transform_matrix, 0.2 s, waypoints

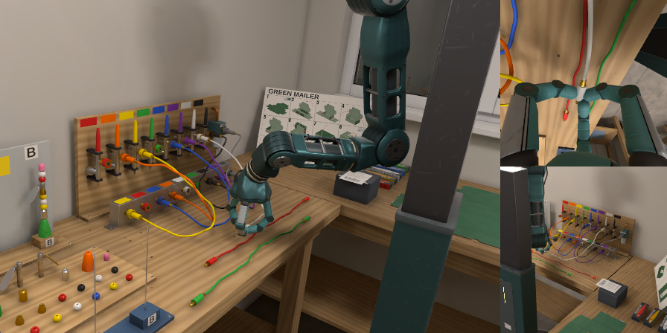R 262 107 893, -1 3 -100, -94 33 2, 9, tips 0 -19 135, 7 4 135, -10 6 132. Base. Camera -167 1000 1403, 42 -85 -32, -88 -47 10
matrix: -0.330 -0.944 -0.013 0.262 -0.943 0.330 0.034 0.107 -0.028 0.024 -0.999 0.893; gripper: 0.009; thumb: 0.000 -0.019 0.135; index: 0.007 0.004 0.135; middle: -0.010 0.006 0.132
base: 0.000 0.000 0.000

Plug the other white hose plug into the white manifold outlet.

matrix: -0.421 -0.907 -0.007 0.274 -0.907 0.420 0.007 0.094 -0.003 0.009 -1.000 0.903; gripper: 0.000; thumb: 0.000 -0.010 0.130; index: -0.002 -0.001 0.127; middle: -0.004 0.003 0.128
